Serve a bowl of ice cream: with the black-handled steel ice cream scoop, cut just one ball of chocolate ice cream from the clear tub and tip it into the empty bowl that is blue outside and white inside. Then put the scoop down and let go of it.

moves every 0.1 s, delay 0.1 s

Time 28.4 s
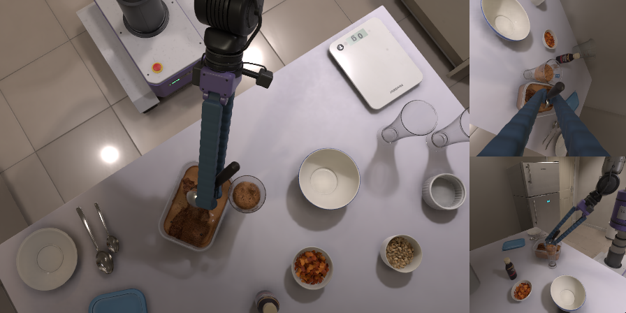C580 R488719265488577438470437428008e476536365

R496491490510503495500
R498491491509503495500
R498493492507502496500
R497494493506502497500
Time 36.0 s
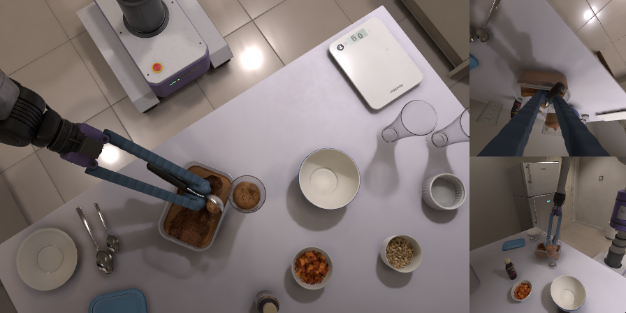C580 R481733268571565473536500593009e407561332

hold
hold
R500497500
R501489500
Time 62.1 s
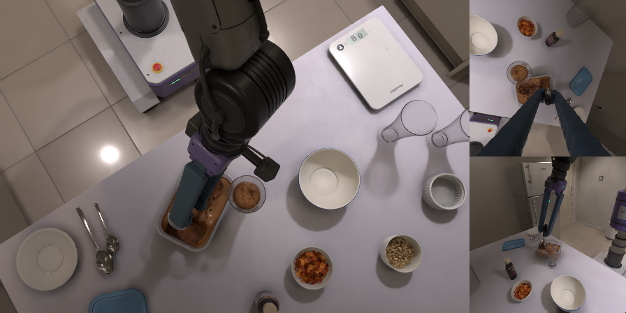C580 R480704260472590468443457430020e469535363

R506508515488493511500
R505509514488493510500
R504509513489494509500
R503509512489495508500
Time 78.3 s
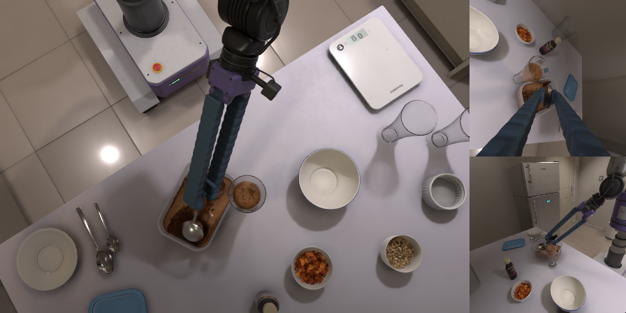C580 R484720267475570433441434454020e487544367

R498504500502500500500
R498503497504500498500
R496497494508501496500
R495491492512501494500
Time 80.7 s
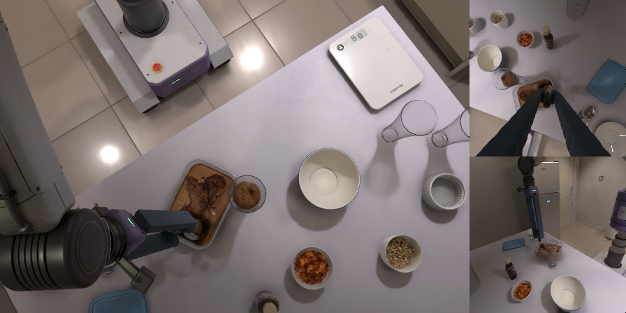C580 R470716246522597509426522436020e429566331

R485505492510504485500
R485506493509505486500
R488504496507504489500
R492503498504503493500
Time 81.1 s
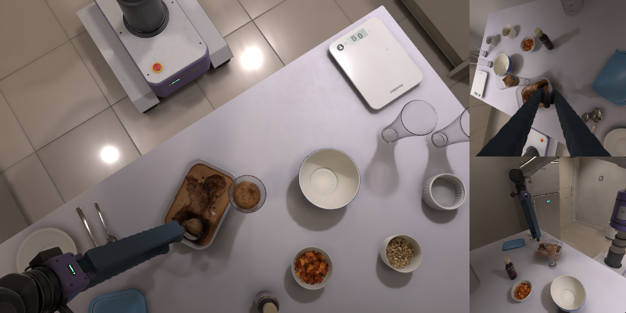C580 R464718242542588522430546445020e415593322

hold
hold
hold
R499499501
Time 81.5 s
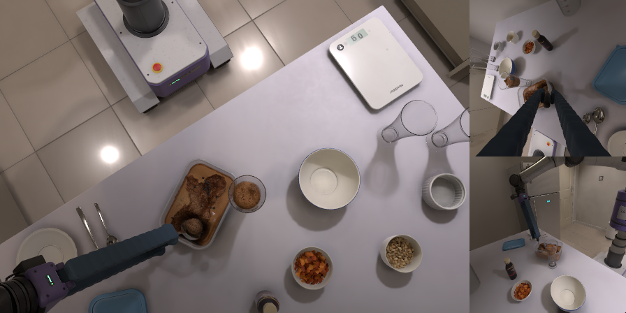C580 R463719242546586523431551448020e413595322

hold
R498497501501502499500
R498495501502505499500
R497492502504508499500
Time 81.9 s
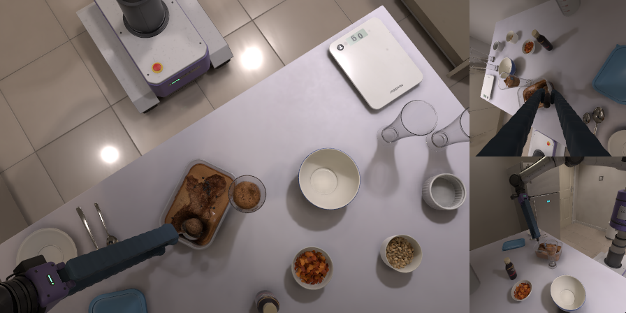C580 R463719242547585523431551450020e412595322

R496488503506512499500
R495486504508515498500
R494484504508515498500
R495484505508515498500
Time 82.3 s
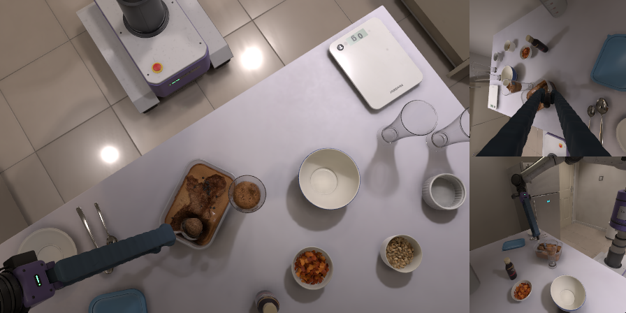C580 R461715243553582521424557469020e407589323

R496483506509516498500
R494484507508516498500
R494483507508515498500
R495483507508514498500
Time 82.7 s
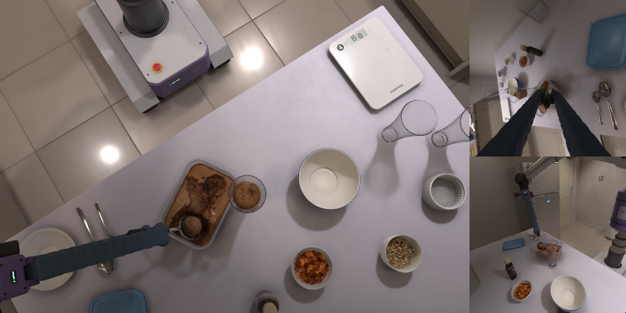C580 R459709245560578517421561494020e401578326

R496484506508514499500
R496487505506511499500
R498491505504507499500
R499495503
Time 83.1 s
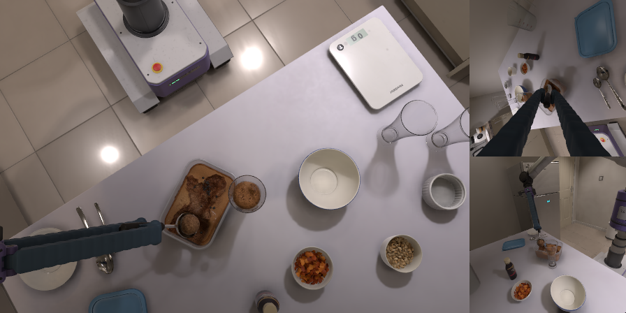C580 R458703247564576512423563515020e398570329

hold
hold
hold
hold
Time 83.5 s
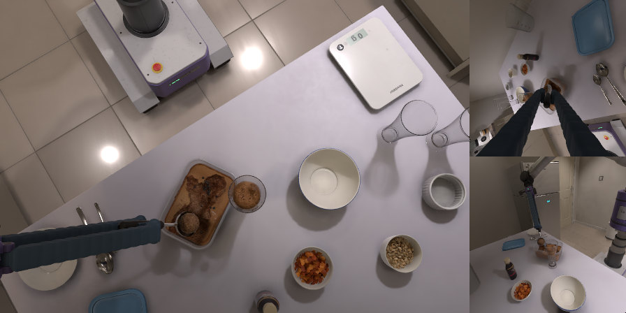C580 R458703247564575513424562517020e398570329

hold
hold
R500497500
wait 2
R504495511501503499500
R508493522502505499500
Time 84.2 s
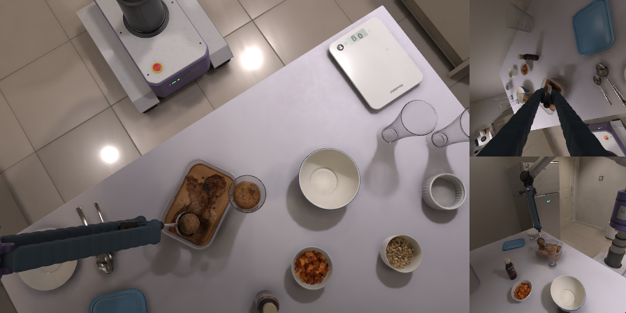C580 R458703247564575513424562517020e398568329

R514490534503507500500
R518490542505507500500
R521492547506507500500
R522494549506507500500
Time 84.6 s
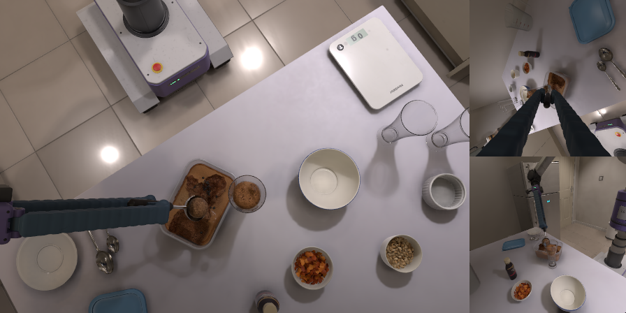C580 R465700262567574507427563529020e401548338

R523494550506508499500
R525495549506508499500
R529496545507508499500
R535497540507508499500
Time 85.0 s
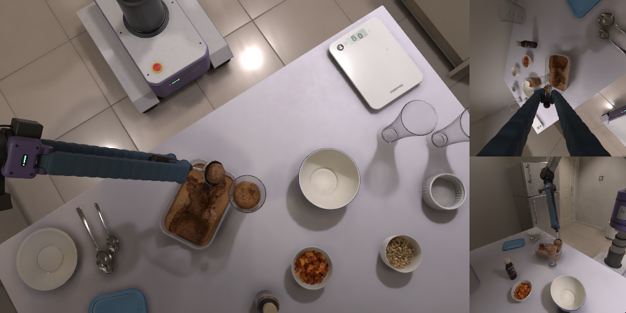C580 R475699283568573502433561543020e407533348

R542499529507508499500
R548500518506508499500
R551502505505508499500
R551502496504507498500
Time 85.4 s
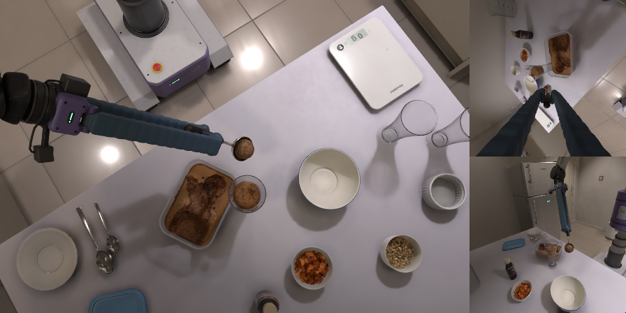C580 R494700294568573499440557556020e420529351

R550502491503507498500
R550503488503507498500
R551503489503507498500
R550503488502507498500
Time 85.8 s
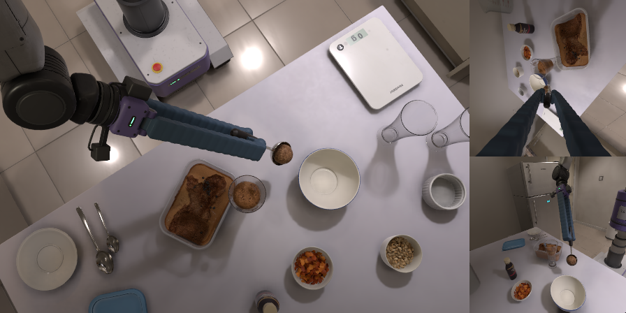C580 R516702290569573497446553566020e434533350

R549502488502507499500
R548502488502507499500
R538501490502506498500
R526500493501505498500
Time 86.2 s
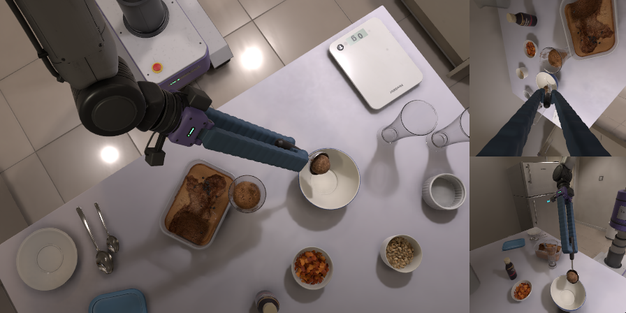C580 R537704286568573494453550573020e447537351

R511498497
hold
R500498500
hold
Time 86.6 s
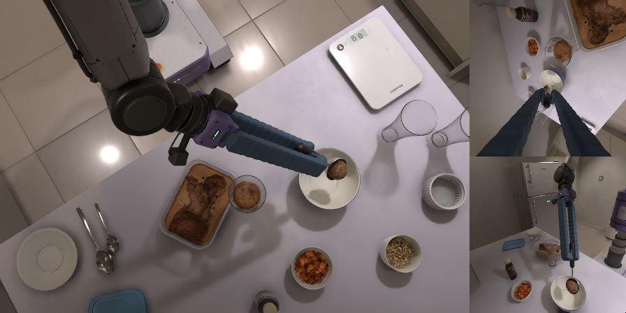C580 R542704284569572492456550574020e449538351

hold
R498504500502502499500
R497513499505505499500
R497523498508509499500
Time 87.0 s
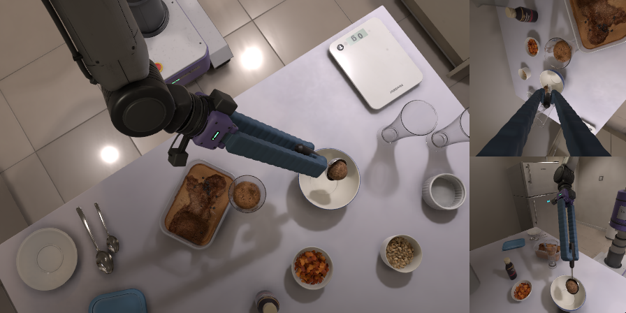C580 R542706284569572492458549576020e449540349

R497528497510511499500
R497522499511513499500
R498511500512514498500
R499503502512515499500
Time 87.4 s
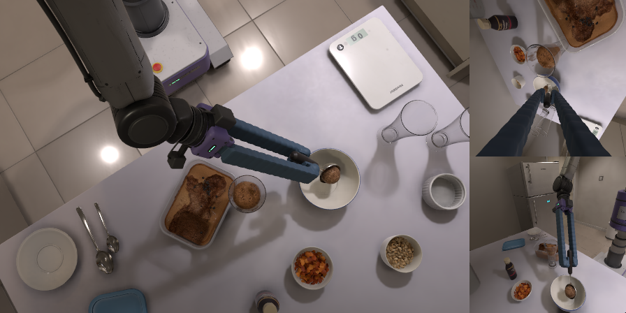C580 R541717283568572492473536589020e450547345

R501499502512515499500
R501497502512515499500
R501496502512515499500
R500497501512515498500
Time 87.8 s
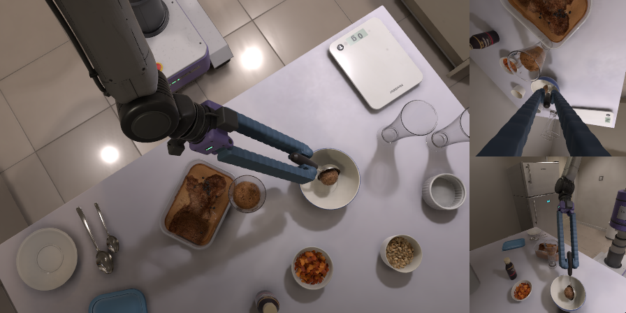C580 R541718283567573490495519598020e452546347

R501498501512515498500
R501498501512515498500
R501497502512514499500
R501496502512515499500
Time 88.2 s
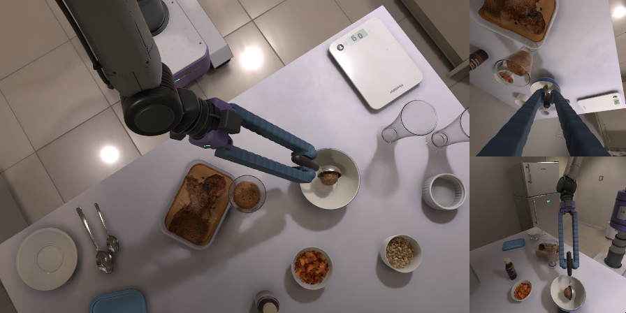C580 R542718284566574488517501598020e453545348

R501496501512515498500
R501497500512515498500
R501497500512515498500
R501497500512514499500
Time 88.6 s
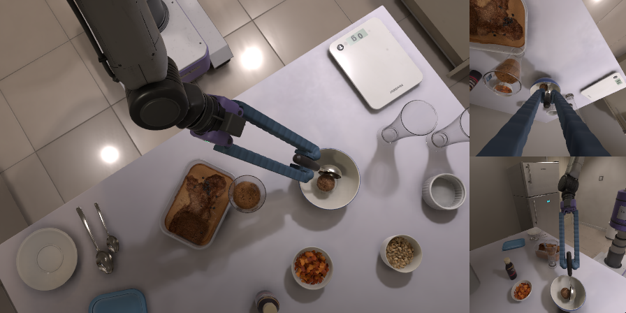C580 R542717284565575487539482590020e454543349

R501496500510513499500
R500497500507509499500
R499498501504505499500
R499498501502503499500
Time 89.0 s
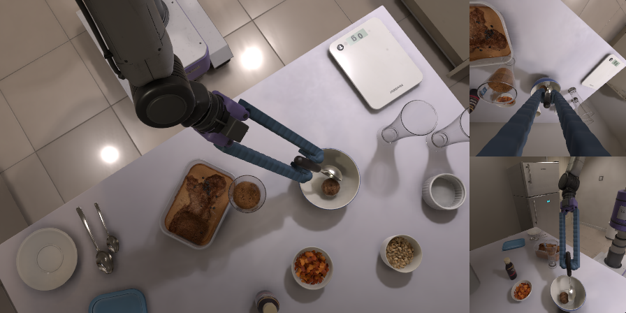C580 R543717284563576486553471580020e455543350

R499497501
R499491501499499499500
R498484501498498499500
R497475501497497498500
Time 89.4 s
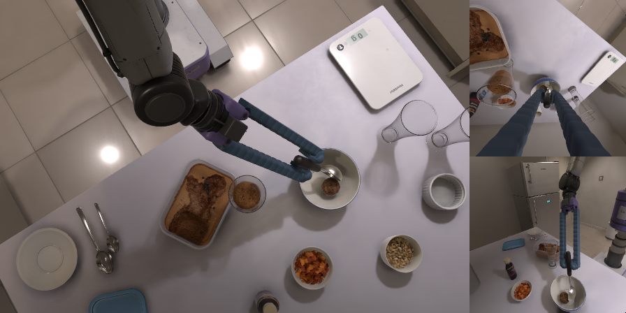C580 R543715284564575486553470579020e454541351

R496469502497496497500
R496472502498496497500
R498480501498497497500
R500489501
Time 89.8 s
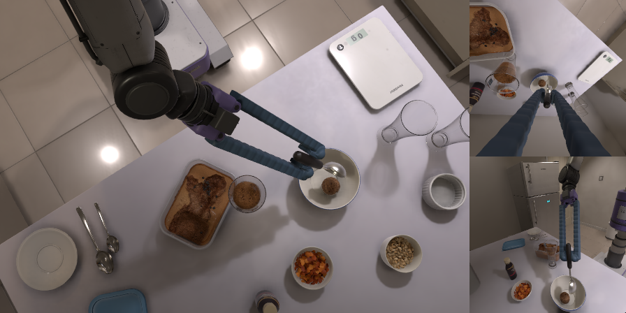C580 R541704284567573486548471583020e450535353

R499495501
hold
hold
R491497504497498500500
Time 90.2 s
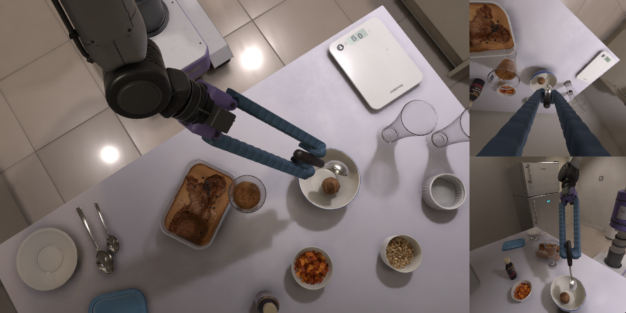C580 R541703284568572486547471583020e449535354

R481495508493496500500
R470494513489494501500
R462494517487491502500
R458494519486489502500
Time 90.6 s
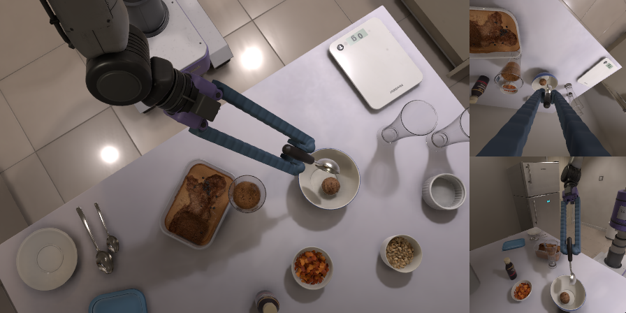C580 R532702288569570481542483589020e443530355

R456494519486489502500
R456494518485489502500
R456495518485489502500
R457496516485489502500
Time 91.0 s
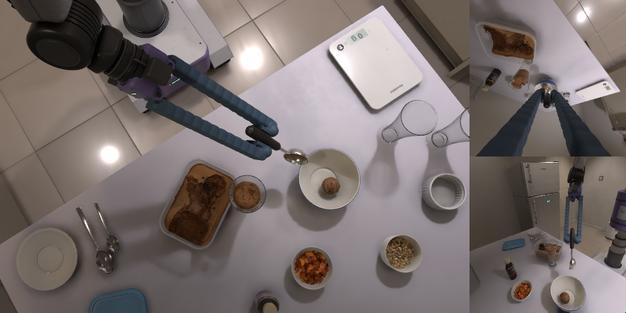C580 R513700295570567476528505596020e430526355

R458496513485489502500
R461497510485489503500
R463499506486489502500
R466500501485489502500
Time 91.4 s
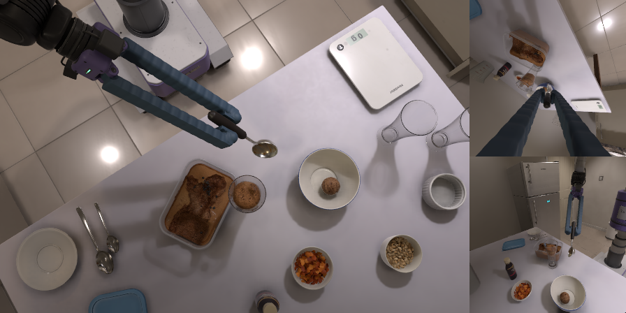C580 R495699300573563472512528595020e415527353

R468502498485490502500
R471503494485490502500
R473503490485490502500
R475505487485490502500
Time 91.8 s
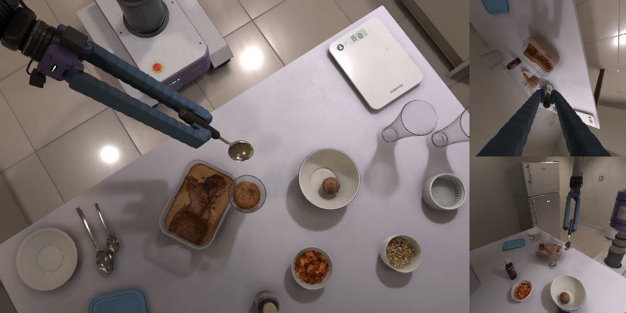C580 R482700298576558470497549587020e401533349

R478506483484491502500
R480507480484491502500
R481507477484491502500
R481507476484491502500
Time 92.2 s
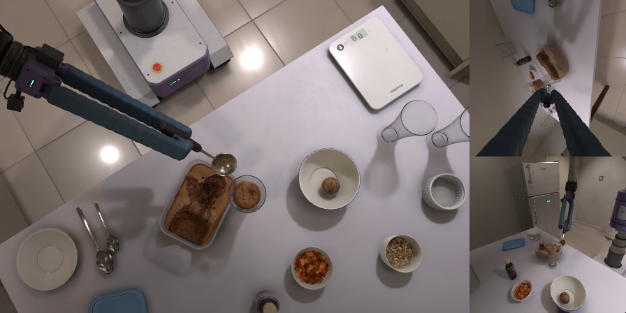C580 R473704290579553470483567572020e391542343

R482508475484491501500
R483509475484492501500
R483510475484492501500
R486511480486494501500
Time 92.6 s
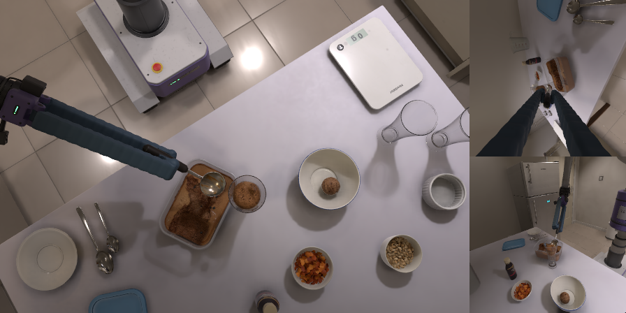C580 R465708279583547470473581552020e382555338

R488514485490495500500
R492515490493498499500
R495517494495499499500
R498517498496500499500
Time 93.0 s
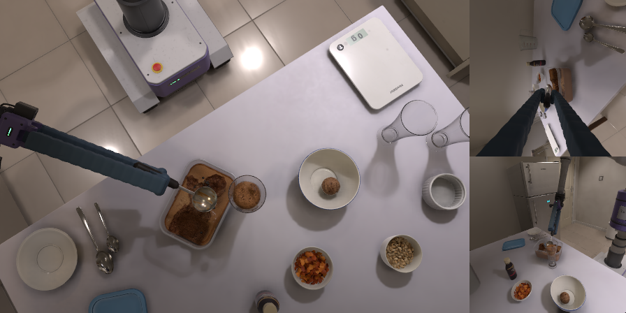C580 R461715273586542471470587538020e378567333

R499517500498501498500
R498516501499501498500
R499514501499500498500
R499508501
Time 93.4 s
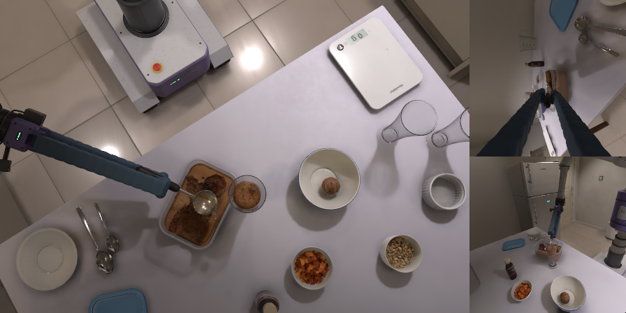C580 R461723272587538469473590535020e375577330

hold
hold
R501498500
hold
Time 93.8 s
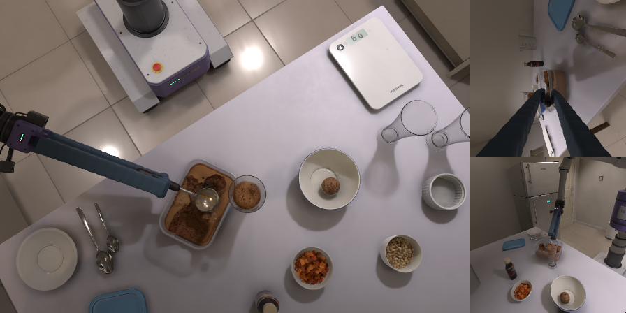C580 R461724273587538469473590535020e375578330

hold
R499499500
hold
hold
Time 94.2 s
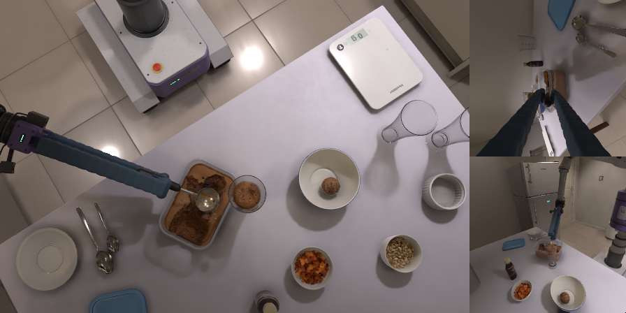C580 R461724272587538470473590535020e375578330

R500499500500500500540
hold
hold
hold
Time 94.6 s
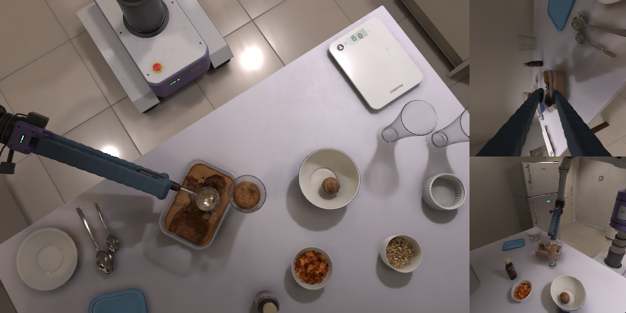C580 R461725272587538470473590535054e375579330

hold
hold
R494497503500500500505
R485493506
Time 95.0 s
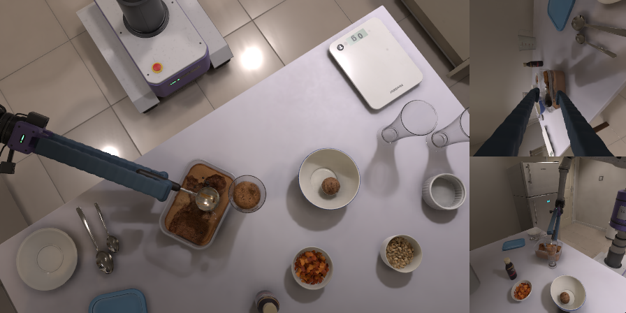C580 R460725272587538470473590535064e375578330

R475488509500500500508
R467485512
R462482514500500500509
R462479514
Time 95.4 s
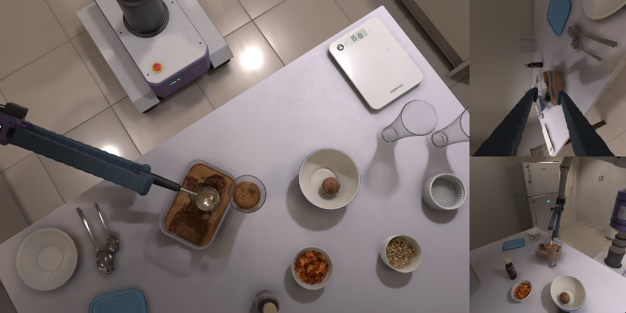C580 R447719277587538469473590535081e364573336

R466473514501499500506
R470465512
R476464509
R484471507
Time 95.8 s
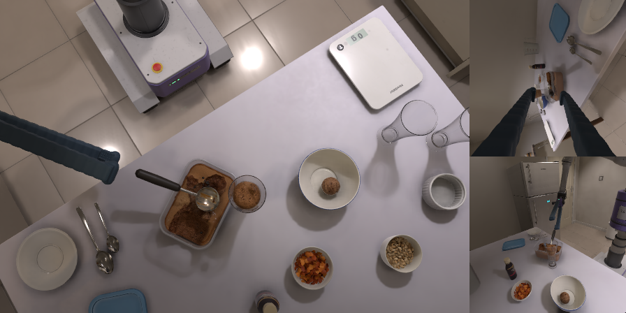C580 R433706282587539469473589536087e355561344

R491482504
hold
R499497500500499499503
hold
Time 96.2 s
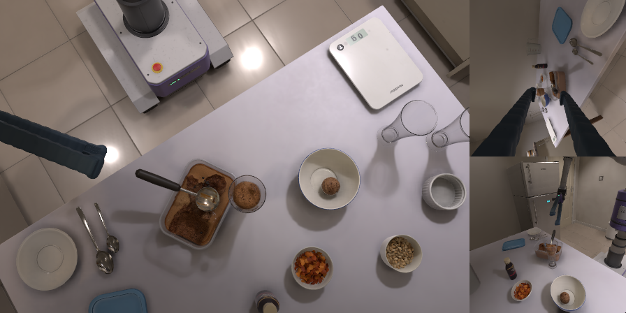C580 R431702282587539470473589536088e354557346

hold
R500499501
hold
hold
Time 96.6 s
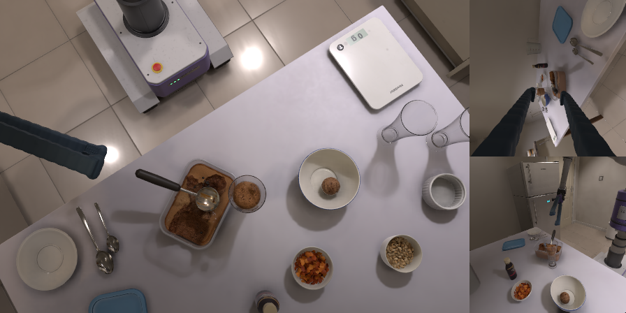C580 R431702282587538470473589536090e354558346

hold
hold
hold
hold
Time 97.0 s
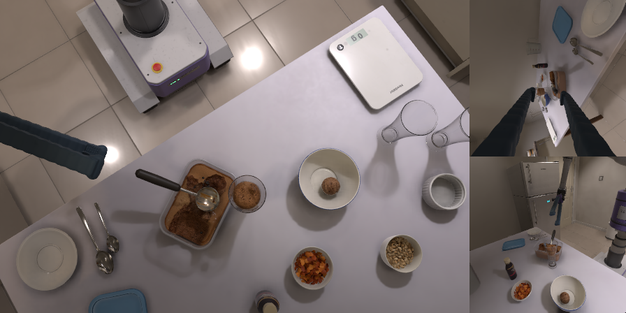C580 R431702282587538470473589536090e354558346

hold
hold
hold
hold
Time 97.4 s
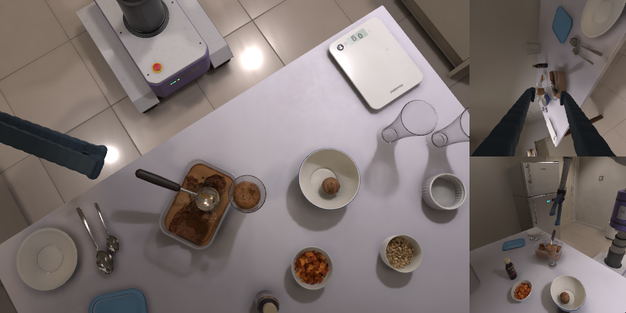C580 R431702282587538470473589536090e354558346

done
